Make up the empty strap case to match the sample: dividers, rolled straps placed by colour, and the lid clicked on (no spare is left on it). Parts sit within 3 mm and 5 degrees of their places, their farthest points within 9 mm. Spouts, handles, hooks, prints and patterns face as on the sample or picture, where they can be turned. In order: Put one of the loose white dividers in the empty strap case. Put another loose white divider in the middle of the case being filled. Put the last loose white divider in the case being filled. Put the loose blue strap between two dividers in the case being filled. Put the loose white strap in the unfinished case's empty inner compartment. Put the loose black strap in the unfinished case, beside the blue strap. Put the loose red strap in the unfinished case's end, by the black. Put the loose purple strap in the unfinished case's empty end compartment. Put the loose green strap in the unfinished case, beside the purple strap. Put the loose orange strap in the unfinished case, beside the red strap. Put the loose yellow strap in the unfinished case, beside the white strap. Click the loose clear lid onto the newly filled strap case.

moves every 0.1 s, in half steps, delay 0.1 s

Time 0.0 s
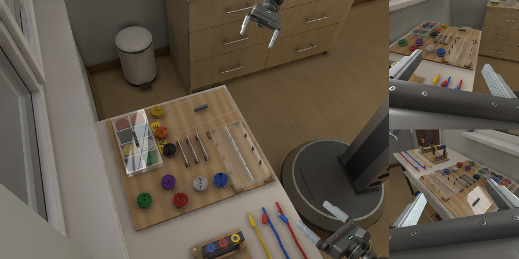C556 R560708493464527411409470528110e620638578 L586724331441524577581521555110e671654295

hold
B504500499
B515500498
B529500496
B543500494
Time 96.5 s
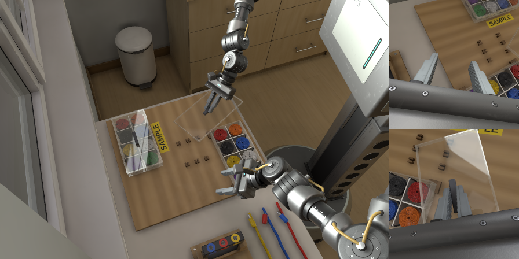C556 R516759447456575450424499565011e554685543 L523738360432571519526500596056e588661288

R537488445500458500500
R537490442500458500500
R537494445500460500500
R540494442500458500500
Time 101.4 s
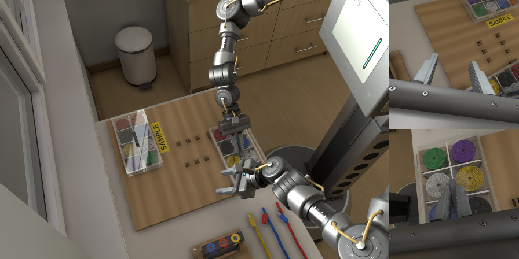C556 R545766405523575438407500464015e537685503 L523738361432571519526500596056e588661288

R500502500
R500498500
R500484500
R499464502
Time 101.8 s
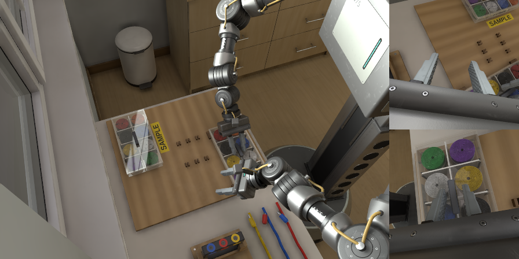C556 R545766404523575438407500464030e537685502 L523738360432571519526500596056e588661288

R497436510
R492416522
R483412543
R478420562
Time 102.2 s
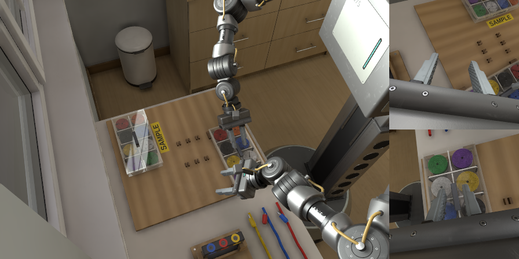C556 R544755406523575438407499465030e534679507 L523738360432571519526500596056e588661288

R476428571
R477436566
R482454547
R489472530 L501500498
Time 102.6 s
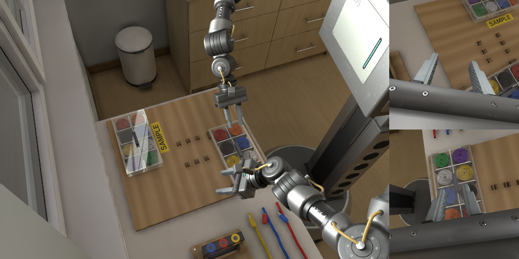C556 R539740419523575438406499465030e532668520 L523738361432571519526500596056e588661288

R496488512
hold
hold
R500500500
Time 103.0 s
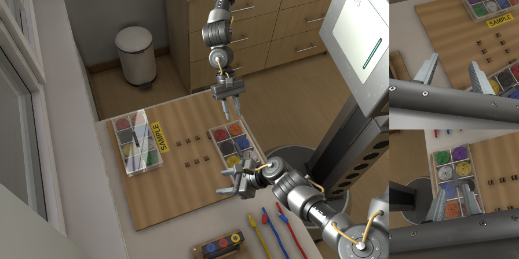C556 R538737423523575438407499464030e532665524 L523738360432571519526500596056e588661288

hold
hold
hold
hold
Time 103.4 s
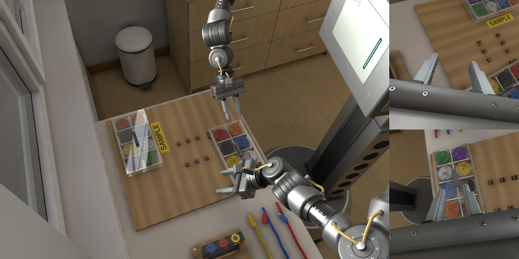C556 R538737423523575438407499464030e532665524 L523738360432571519526500596056e588661288

hold
hold
hold
hold
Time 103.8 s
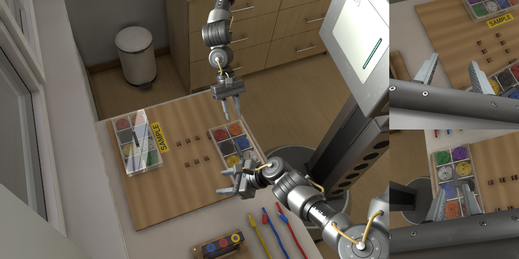C556 R538737423523575438407499464030e532665524 L523738360432571519526500596056e588661288

done
